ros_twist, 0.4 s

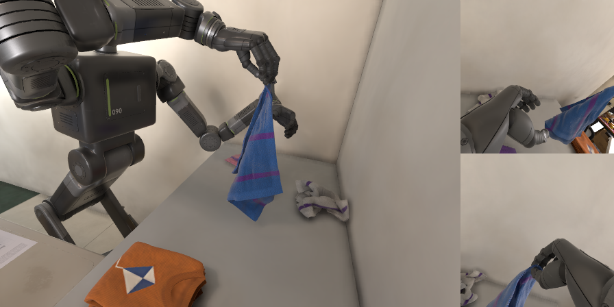R 526 6 1243, 49 25 -84, 86 0 50, 0, tips 16 44 122, 21 57 125, 4 56 124, -12 52 122, -27 54 109. L 509 261 1062, 0 -95 -31, -100 0 0, 50, tips 14 -14 124, 21 -79 126, 4 -79 126, -13 -80 122, -27 -82 109. Base. Camera 715 -563 1304, -38 83 -40, 89 45 9

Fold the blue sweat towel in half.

right_twist: {linear: {x: 0.000, y: 0.000, z: 0.000}, angular: {x: 0.00, y: 0.00, z: 0.00}}
right_gripper: {position: 0.000}
right_thumb: {thumb_x: 0.000, thumb_y: 0.000, thumb_z: 0.000}
right_index: {index_x: 0.000, index_y: 0.000, index_z: 0.000}
right_middle: {middle_x: 0.000, middle_y: 0.000, middle_z: 0.000}
right_ring: {ring_x: 0.000, ring_y: 0.000, ring_z: 0.000}
right_little: {little_x: 0.000, little_y: 0.000, little_z: 0.000}
left_twist: {linear: {x: 0.000, y: 0.000, z: 0.000}, angular: {x: 0.00, y: 0.00, z: 0.00}}
left_gripper: {position: 0.050}
left_thumb: {thumb_x: 0.000, thumb_y: 0.000, thumb_z: 0.000}
left_index: {index_x: 0.000, index_y: 0.000, index_z: 0.000}
left_middle: {middle_x: 0.000, middle_y: 0.000, middle_z: 0.000}
left_ring: {ring_x: 0.000, ring_y: 0.000, ring_z: 0.000}
left_little: {little_x: 0.000, little_y: 0.000, little_z: 0.000}
cmd_vel: {linear: {x: 0.000, y: 0.000}, angular: {z: 0.000}}
